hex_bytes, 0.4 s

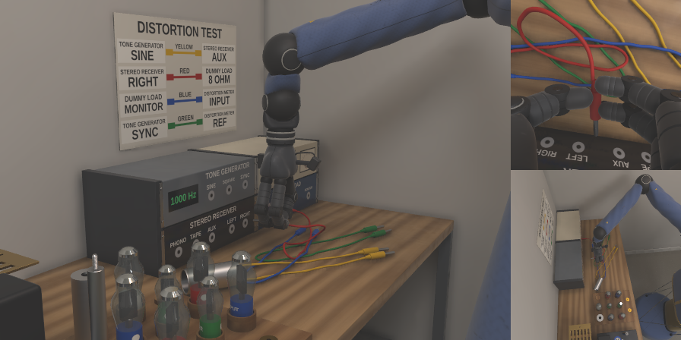R 51 337 1102, -1 100 0, -41 0 -91, 3, tips 0 -15 158, 15 8 160, -15 14 159. Base. Camera 403, 0 19 98, 100 0 0

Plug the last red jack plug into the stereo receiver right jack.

70659C9667F5807916FF2800800800800800800800800800800800800
